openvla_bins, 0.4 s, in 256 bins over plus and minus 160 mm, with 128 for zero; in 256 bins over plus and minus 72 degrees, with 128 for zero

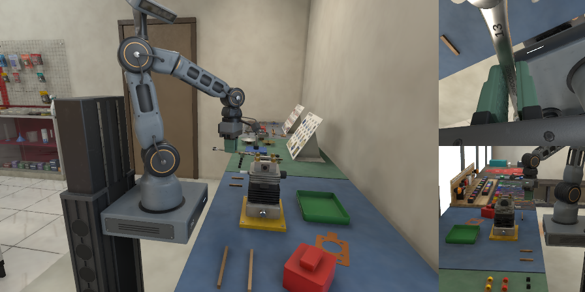R 43 11 892, -1 97 24, -44 21 -87, 13. Base. Camera 456, 1 -97 -25

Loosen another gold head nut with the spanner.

134 129 126 128 127 127 1 128 128 128
